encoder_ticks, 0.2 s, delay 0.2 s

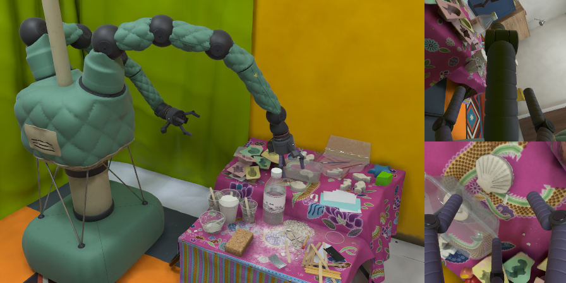R joints 63 60 15 55 -33 18 -113, 354 -753 161, 11 -27 -96, -97 19 -17, 84. L joints -5 105 14 40 67 78 -63, 424 -250 227, -36 -93 0, 0 0 100, 94. Torso joints 28. Camera -950 -1107 948, 79 43 -45, 47 -88 -1
2762,2732,2215,2673,1675,2248,763,84,1992,3246,2212,2502,2815,2938,1335,94,28

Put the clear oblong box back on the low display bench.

2794,2834,2130,2607,1755,2233,580,83,1991,3246,2212,2502,2815,2938,1336,94,28
